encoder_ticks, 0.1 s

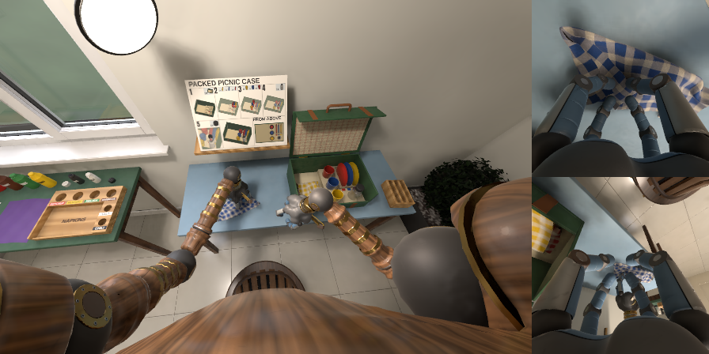R joints -69 -38 42 137 29 -86 -48, 396 -153 189, 21 27 -94, -1 96 27, 36, tips 0 -28 179, 28 0 179, 0 28 179, -27 0 179. L joints 32 14 -60 86 12 -93 22, 580 89 24, 0 0 -100, -99 11 0, 33, tips 0 27 179, 26 0 179, 0 -26 179, -26 0 179. Torso joints 555. Base. Camera 103 -10 1006, 53 -7 -84, -13 -99 0
1261,1618,2521,3610,2375,1070,1507,36,0,-28,179,28,0,179,0,28,179,-27,0,179,2411,2209,1361,3030,2185,986,2300,33,0,27,179,26,0,179,0,-26,179,-26,0,179,555,0,0,2048

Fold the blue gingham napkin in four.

1261,1618,2521,3610,2375,1070,1507,36,0,-28,179,28,0,179,0,28,179,-28,0,179,2411,2209,1361,3026,2184,990,2299,33,0,27,179,27,0,179,0,-26,179,-26,0,179,555,0,0,2048
